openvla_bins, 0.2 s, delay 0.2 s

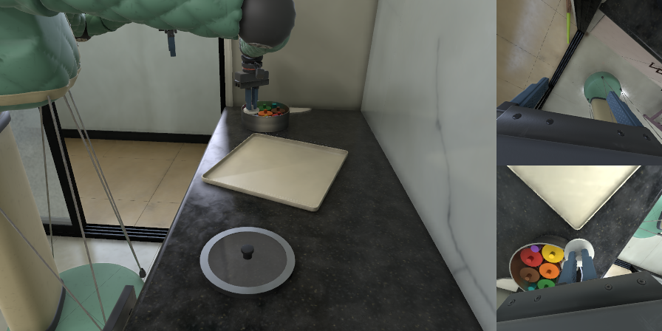R 11 -210 1248, -1 88 47, -86 23 -45, 11. L -309 -467 1438, -1 88 47, 24 46 -85, 110. Base. Camera 515, 0 -88 -47

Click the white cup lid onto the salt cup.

129 124 146 128 128 128 15 128 128 128 128 128 128 255 128 128 128
